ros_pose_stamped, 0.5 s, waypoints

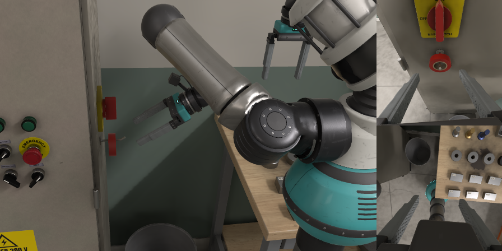R 339 12 1309, 0 0 -100, 0 -100 0, 80. L 338 379 1150, -1 84 -54, 100 5 6, 80. Camera -507 445 1739, 81 -19 -56, -18 -98 7
right_pose: {position: {x: 0.3394, y: 0.0120, z: 1.3093}, orientation: {x: -1.000, y: 0.001, z: 0.000, w: 0.001}}
right_gripper: {position: 0.0800}
left_pose: {position: {x: 0.3384, y: 0.3791, z: 1.1501}, orientation: {x: -0.593, y: -0.645, z: -0.351, w: 0.329}}
left_gripper: {position: 0.0800}

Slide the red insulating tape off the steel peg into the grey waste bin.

right_pose: {position: {x: 0.3391, y: 0.0121, z: 1.3093}, orientation: {x: -1.000, y: 0.001, z: 0.000, w: 0.000}}
left_pose: {position: {x: 0.3426, y: 0.4534, z: 1.1026}, orientation: {x: -0.595, y: -0.631, z: -0.373, w: 0.329}}
